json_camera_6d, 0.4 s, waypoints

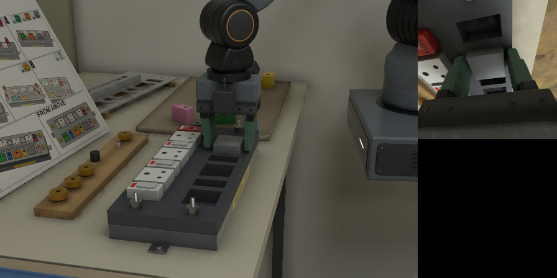R 33 0 923, 2 94 35, 97 7 -22, 56. Base. Camera 381, -1 -94 -35
{"arm": {"position": [0.033, 0.000, 0.923], "rotation": [0.232, -0.339, 0.912, 0.973, 0.066, -0.223], "gripper": 0.056}, "base": [0.000, 0.000, 0.000]}

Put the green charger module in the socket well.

{"arm": {"position": [0.033, -0.035, 0.931], "rotation": [0.193, -0.342, 0.919, 0.981, 0.052, -0.187], "gripper": 0.056}, "base": [0.000, 0.000, 0.000]}
